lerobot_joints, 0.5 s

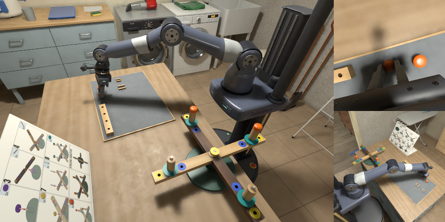R joints 21 78 25 7 65 -27, 742 -231 27, 23 2 -97, 8 -100 0, 27. Torso joints 533. Base. Camera 696 637 636, -26 -69 -67, -94 34 2
{"j1.pos": 20.6, "j2.pos": 78.4, "j3.pos": 24.8, "j4.pos": 6.6, "j5.pos": 64.6, "j6.pos": -27.3, "grip.pos": 24, "t1.pos": 533.0, "forward.pos": 0.0, "left.pos": 0.0, "turn_left.pos": 0.0}

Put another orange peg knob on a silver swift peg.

{"j1.pos": 18.2, "j2.pos": 69.4, "j3.pos": 37.1, "j4.pos": 6.2, "j5.pos": 61.0, "j6.pos": -25.1, "grip.pos": 0, "t1.pos": 533.0, "forward.pos": 0.0, "left.pos": 0.0, "turn_left.pos": 0.0}
